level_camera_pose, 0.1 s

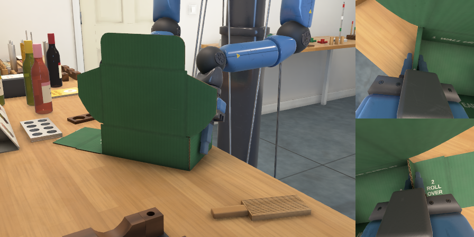R -171 351 896, -20 89 -41, -90 0 44, 6. L 52 338 820, -14 87 -47, -90 8 43, 17. Base. Camera 371, 0 30 95, 100 0 0
R457588474480589459410500544006 L513585455486587453410508543017 B500500500

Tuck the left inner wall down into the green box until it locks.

R457590474480589459410500544000 L513589455488588453410510543014
